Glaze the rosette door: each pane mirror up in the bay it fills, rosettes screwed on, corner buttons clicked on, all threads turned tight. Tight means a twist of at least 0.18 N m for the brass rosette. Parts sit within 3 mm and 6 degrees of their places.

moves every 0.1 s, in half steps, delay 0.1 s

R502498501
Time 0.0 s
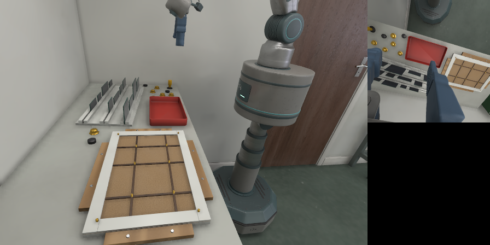C528 R499527459500600500514500401090e575411485

B503502500
B512506500
B525513500
B538520500
B548525500
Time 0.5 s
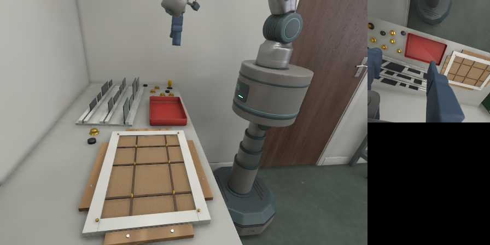C528 R492527454500600500514500401090e567411479

B555528501
B559530501
B559531501
B556530500
B550526500
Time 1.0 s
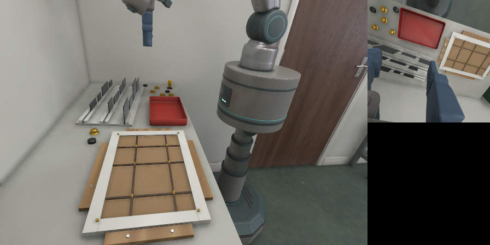C528 R465527434501600500515500401090e542411460

B541521500
B530515500
B517509500
hold
hold
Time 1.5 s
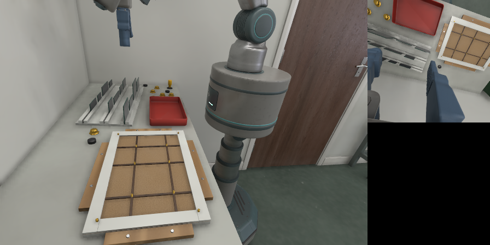C528 R453527425501600500515500401090e530411452

hold
hold
hold
R500492504500490500482
R501484507500476500460
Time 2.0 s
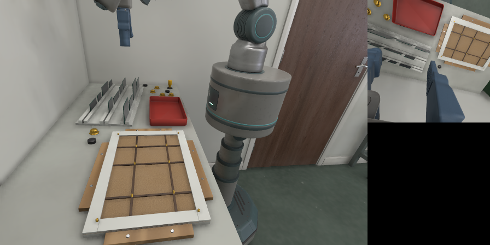C528 R454527425501600500515500401090e530411452

R498474512500452500460
R494470515500430500460
R491466516500410500461
R493466517500400500500
R494468515500396500500
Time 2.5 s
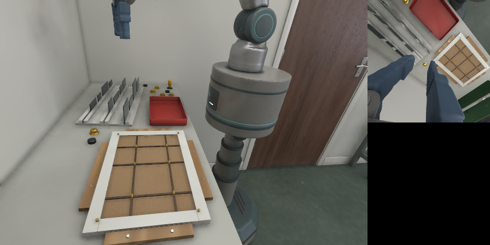C528 R452520429500600500571500430028e532410454

R494468515500396500500
R492466514500402500500
R493466517500414500500
R495472513500438500500
R497480510500462500500
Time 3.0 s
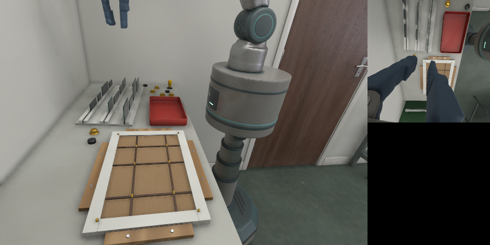C528 R450513432500600500600500499028e534409456

R500488504500482500500
hold
hold
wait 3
R504496500
hold
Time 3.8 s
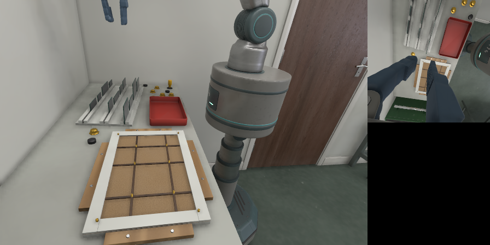C528 R450511433501600500600500507028e534408456

hold
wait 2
R502500501
R504506502e496510498
R504516502e498520499
R504526502e498532499
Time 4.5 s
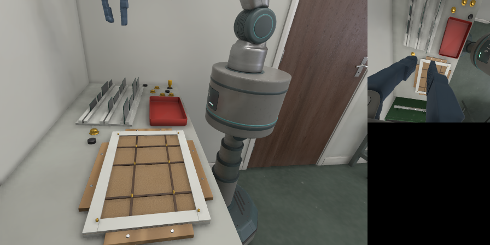C528 R450513433501600500600500507028e534410456

R502534501e496540498
R502544501e495546497
R502552501e492548498
R502552501e494548499
R502548501e495548497
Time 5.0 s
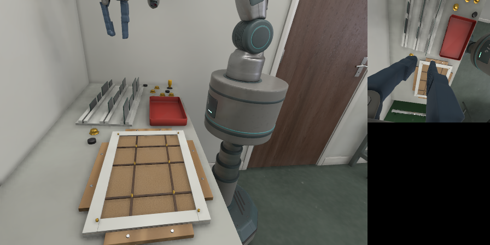C528 R450523433501600500600499507028e534418456

R502542501e496548498
R502542501e498546499
R502542501e496546498
R502542501e496546498
R502542501e496546498
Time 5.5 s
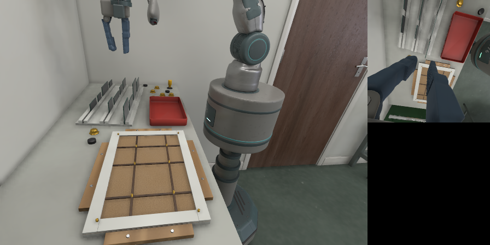C528 R450536433500600500600500507028e533432456

R502540501e498546499
R502542501e496546498
R502542501e496546498
R502540501e498546499
R502542501e498546499
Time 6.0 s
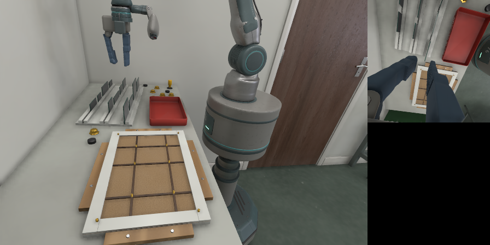C528 R450547433501600500600500507028e533443456

R502544501e496546498
R502542501e496546498
R502540501e498546499
R502540501e498546499
R504542502e498546499
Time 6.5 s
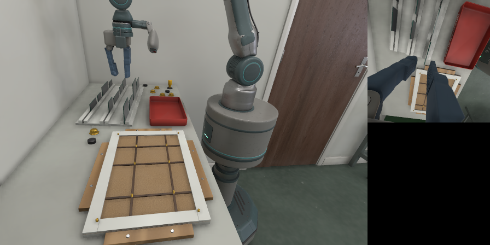C528 R450558433500600500600500507028e533454456

R502544501e498546499
R502542501e498546499
R503542499e496546498
R503540499e498546499
R502538501e498546499
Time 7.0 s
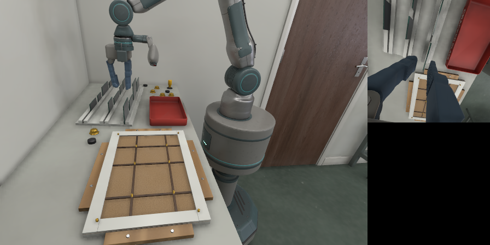C528 R450570433501600500600500507028e533466456

R502532501e500544500
R502522501e500534500
R502512501e500520500
hold
hold
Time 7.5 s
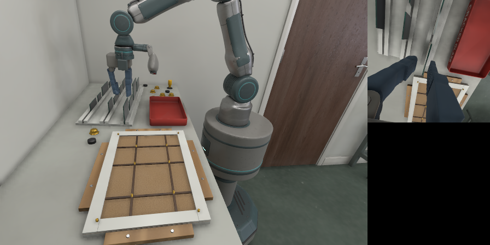C528 R450575433500600500600500507028e534472456

hold
hold
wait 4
R502512501502500501497
R500528500502498501494
R498548499
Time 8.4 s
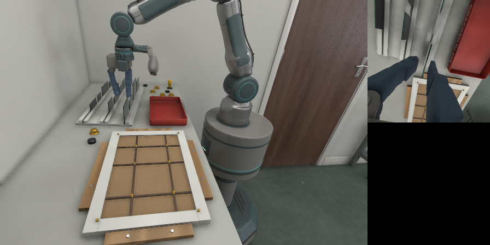C528 R450578433500600501600500508022e533473456

R496554500
R497550501
R499538502499500502500
R502522501
R502510501499500502479
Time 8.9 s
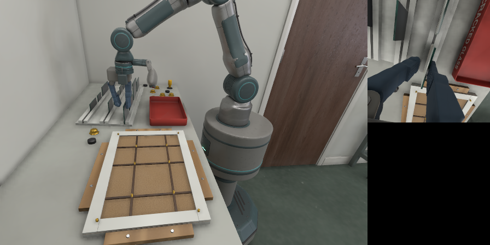C528 R449589433500600500600500508022e528475454

hold
hold
hold
hold
hold
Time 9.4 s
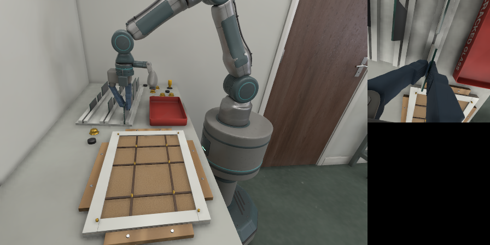C528 R449589433499600500600501508004e528475454

R502496501
R502486501
R502474501
R502462501
R502456501
R502454501
R503454499500502500500
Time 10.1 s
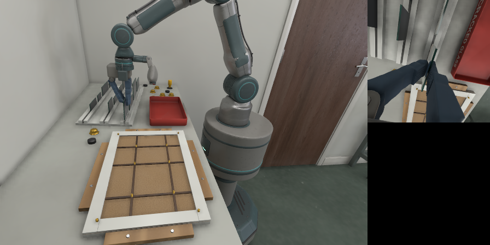C528 R449582433499600500600501508004e532473455

R508462489500508500500
R518470471501516503500
R538484443502534505500
R554492418501552510500
R564500403502572513500
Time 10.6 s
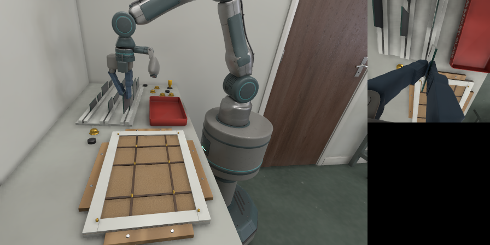C528 R452575427498600501600502496004e536472454

R564500398504586514500
R561502404507594513500
R558500411507596513500
R561500408508596514500
R568500400509594512500
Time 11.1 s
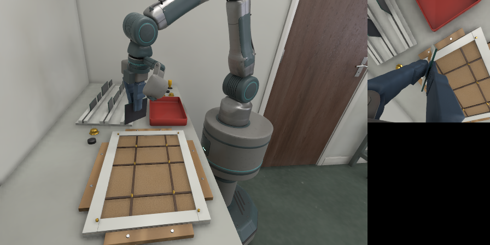C528 R468576401490598514565517426004e543471442

R568504400510580507500
R561510413507562504500
R542520443504538502500
R523526474502520501500
R507522495
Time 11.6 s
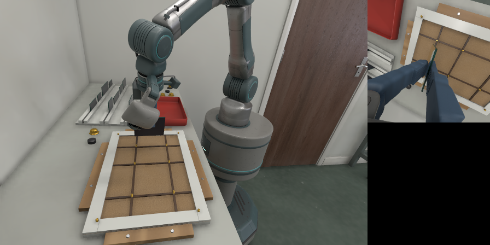C528 R482579380495596526517527405004e541477429

hold
hold
hold
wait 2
R500498504
hold
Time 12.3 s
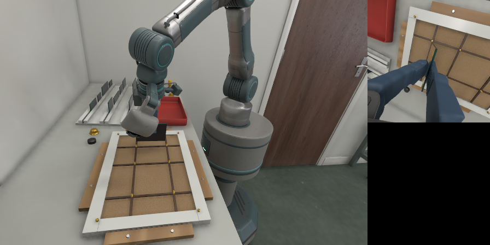C528 R482582379495596526515526405004e540477428

hold
hold
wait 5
R503506504498500504500
R504518502498500508500
R505526503498500508500
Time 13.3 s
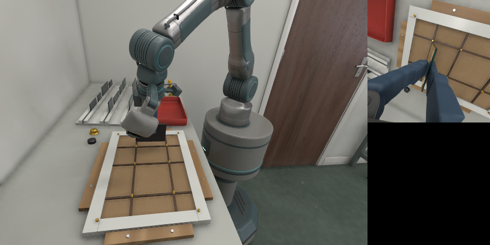C528 R482584380493597525515526405004e541477428

R505524503
R503518504
R503512504
R504506505
R507500504
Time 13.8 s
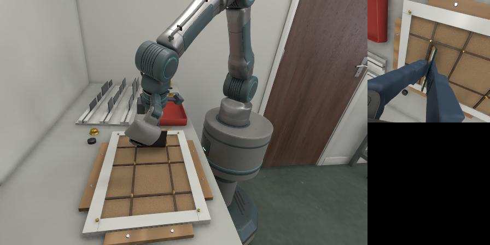C528 R482588380492596525514526405004e540478427

R508496502
hold
R502500501500500496500
R499502502501500489500
R499502502
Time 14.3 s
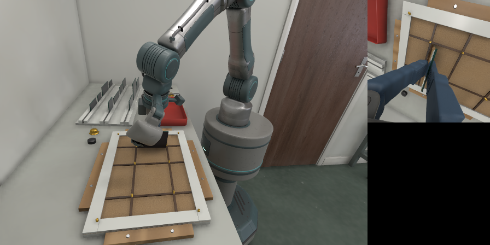C528 R483589380494597525515526405004e540478427

R498500504502500496516
hold
hold
hold
R502498501497500501512
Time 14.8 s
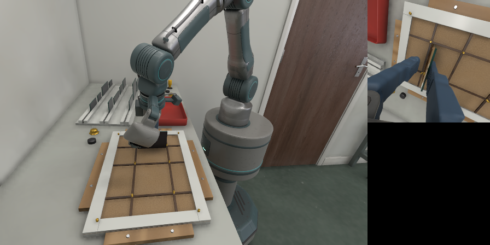C528 R483589380496596526516526405022e539479426

R504496493
R504496484
R505498478497500501500
R506500476496500500500
R507502474494500499500
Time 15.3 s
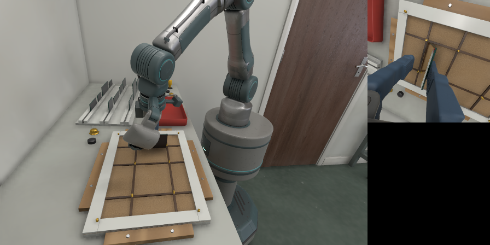C528 R483590376496597524516524404034e539479425

R506504472
R505508473494500499500
R506510476494500499500
R506512481494500499500
R505516482494500499500
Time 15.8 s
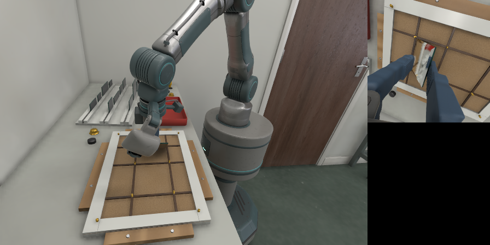C528 R485592369497598520516520403034e538481422

R504522484494500499500
R504526489494500499500
R503524490496500500500
R503518495496500500500
R503508495496500500500
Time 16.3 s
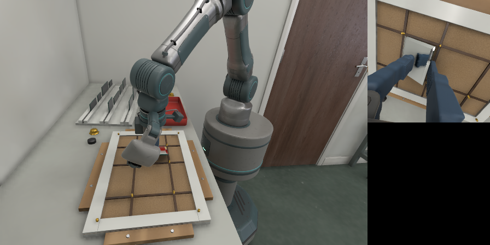C528 R485598366497599515516516403034e536483420

R502500496
R502496496
R503496495
R504496493
R504494493
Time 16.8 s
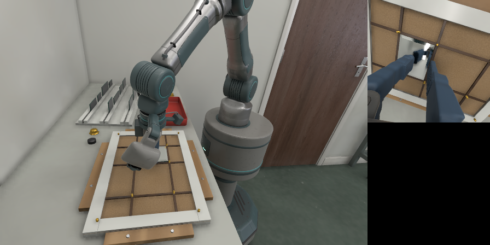C528 R485599364498599514516514402034e536484419

hold
R502494501
hold
hold
hold
R499486506498498499500
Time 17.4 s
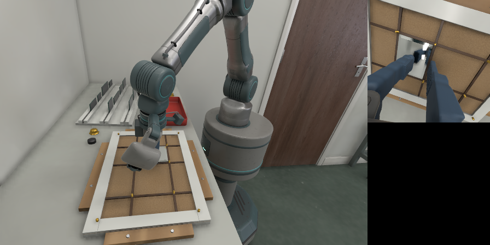C528 R486598363498599514516514402034e536484419

R495474518498494499497
R482464550498486499500
R469464581498476499495
R459462610497466501500
R455460621496458500500
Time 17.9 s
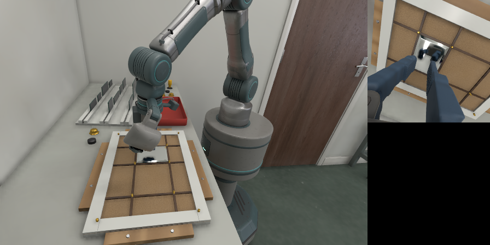C528 R480591377496599512531512406029e538477430

R452460626496452498500
R451464628497446496500
R451470628499438497500
R451474628497430496497
R453476629497426496497
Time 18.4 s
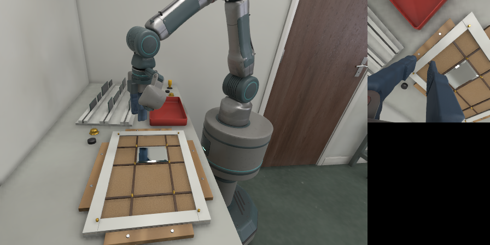C528 R468583409495600505573507432028e542471448

R452480631498426495500
R450484630500430496500
R449488632500436496500
R449494632500446496500
R452498631502452496500
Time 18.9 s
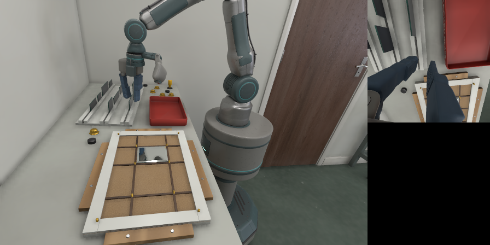C528 R456580441498600500598502483026e539470459

R455502621502460496500
R462506604501466498500
R473516570503478499500
R488524534
R495518509
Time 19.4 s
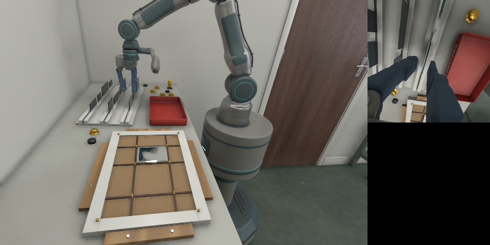C528 R448583463500600499600500507026e531473466

R500506500502500501500
hold
R503498499
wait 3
R502498496
hold
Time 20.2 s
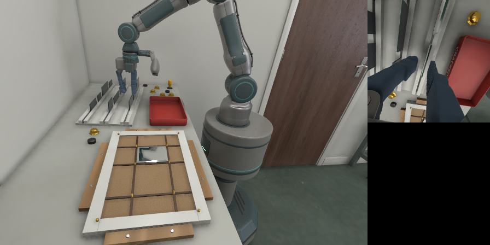C528 R447584463500600500600500507026e531473465

hold
hold
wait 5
R500510500
R500524500500500500495
R498540499
